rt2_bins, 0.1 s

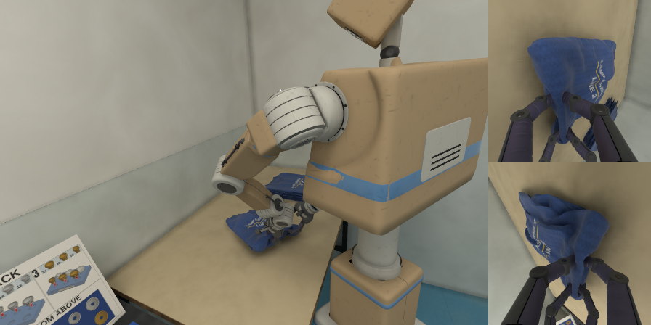R 419 -16 71, 63 34 -70, -75 0 -67, 0, tips 0 6 142, 0 23 145. L 418 81 72, 66 -17 -73, 74 0 67, 1, tips 0 -5 143, 0 -23 145. Base. Camera -330 598 692, 82 -47 -31, -52 -85 -9

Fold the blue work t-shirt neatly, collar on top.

0 124 128 124 128 128 128 255 128 128 128 128 128 128 124 128 123 128 128 128 255 128 128 128 128 128 128 128 128 128
